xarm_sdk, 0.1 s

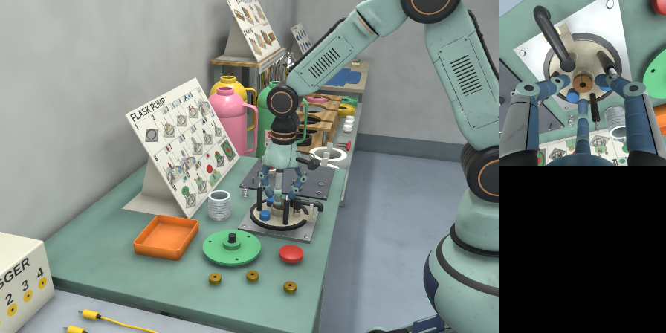R 412 -6 65, 0 0 -100, 81 59 0, 43, tips 0 -30 147, 26 15 147, -26 15 147. Base. Camera 222 915 568, 26 -87 -41, -96 -29 1
arm.set_servo_cartesian([412.3, -6.2, 64.7, 179.9, 0.4, 125.9])
arm.set_gripper_position(259)
arm.move_thumb(0.0, -29.7, 146.7)
arm.move_index(25.7, 14.7, 146.8)
arm.move_middle(-25.5, 15.3, 147.1)
base.move(0.0, 0.0, 0.0)

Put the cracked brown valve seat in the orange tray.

arm.set_servo_cartesian([412.3, -6.2, 51.7, 180.0, 0.4, 125.9])
arm.set_gripper_position(261)
arm.move_thumb(0.0, -30.4, 146.6)
arm.move_index(25.9, 14.7, 146.8)
arm.move_middle(-25.6, 15.4, 147.1)
base.move(-0.1, -0.2, 0.0)
